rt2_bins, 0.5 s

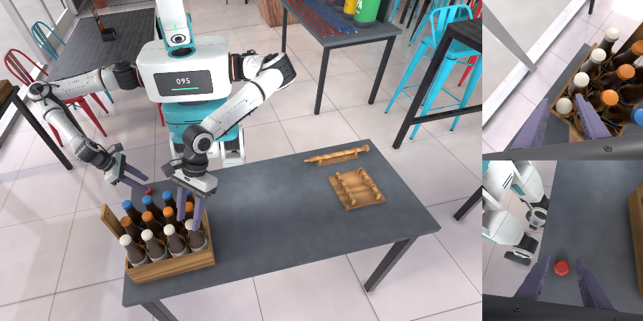R 315 -223 65, -10 49 -87, 98 19 0, 48. L 614 40 249, 35 -24 -91, -57 -82 0, 48. Base. Camera 1031 239 936, -68 -5 -73, 1 100 -7

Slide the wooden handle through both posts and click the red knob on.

0 128 128 128 128 128 128 159 113 180 186 135 138 116 159 128 128 128
